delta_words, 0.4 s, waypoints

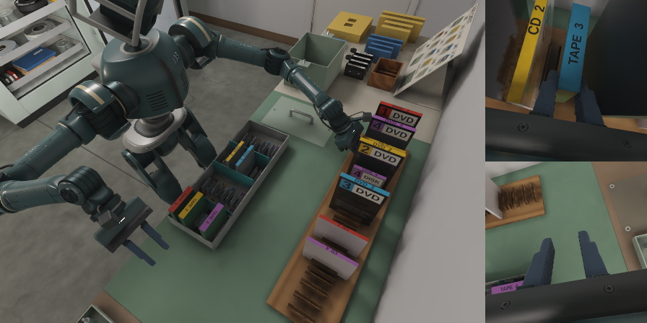R -229 599 218, 58 71 -41, -57 0 -82, 31. L 365 800 614, 59 70 -39, -55 0 -83, 21. Base. Camera 892, -6 79 61, 100 7 0

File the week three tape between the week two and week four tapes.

R ccw 1 L left 19 up 34 away 13 tipaway 0 close 21 B500500500
